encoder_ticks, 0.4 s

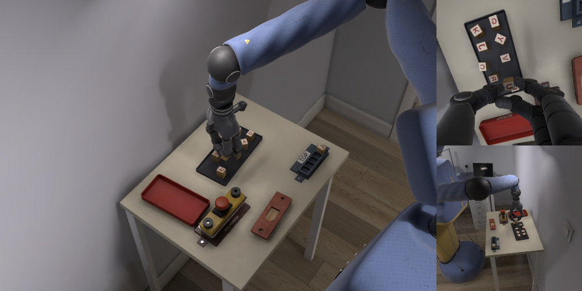R joints 109 18 -110 107 -71 13 -7, 702 22 95, 0 1 -100, -100 -7 0, 0, tips 0 -21 177, 15 17 179, -15 -14 154. Torso joints 566. Camera -121 514 1294, 55 -32 -77, -53 -85 -3
3289,2256,795,3263,1238,2197,1972,0,0,-21,177,15,17,179,-15,-14,154,566

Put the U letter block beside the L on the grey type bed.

3279,2340,821,3340,1197,2175,2467,0,0,-14,174,15,12,177,-15,-15,153,565
